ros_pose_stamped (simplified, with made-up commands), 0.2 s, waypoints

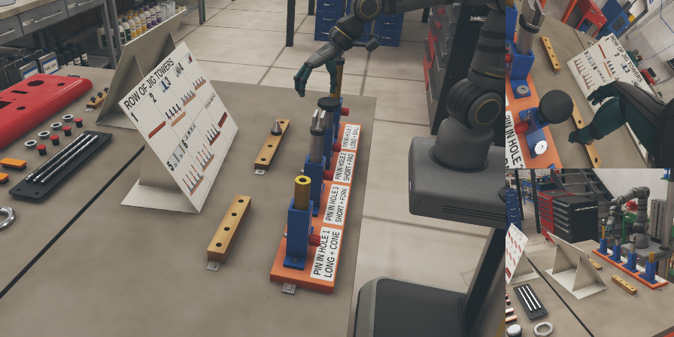R 436 122 1094, 0 0 -100, 89 46 0, 64, tips 12 1 105, 18 77 106, 4 78 106. Base. Camera 308 1136 1521, 23 -81 -54, -96 -27 0
pose: {position: {x: 0.4357, y: 0.1219, z: 1.0940}, orientation: {x: -0.521, y: -0.853, z: 0.001, w: 0.000}}
gripper: {position: 0.0644}
thumb: {thumb_x: 0.0124, thumb_y: 0.0006, thumb_z: 0.1047}
index: {index_x: 0.0177, index_y: 0.0775, index_z: 0.1057}
middle: {middle_x: 0.0037, middle_y: 0.0776, middle_z: 0.1055}
base: {forward: 0.0000, left: 0.0000, turn_left: 0.000}

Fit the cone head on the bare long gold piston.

pose: {position: {x: 0.4585, y: 0.1020, z: 1.0749}, orientation: {x: -0.611, y: -0.792, z: 0.001, w: -0.003}}
gripper: {position: 0.0647}
thumb: {thumb_x: 0.0125, thumb_y: 0.0010, thumb_z: 0.1047}
index: {index_x: 0.0176, index_y: 0.0778, index_z: 0.1056}
middle: {middle_x: 0.0037, middle_y: 0.0769, middle_z: 0.1055}
base: {forward: 0.0001, left: -0.0002, turn_left: 0.000}
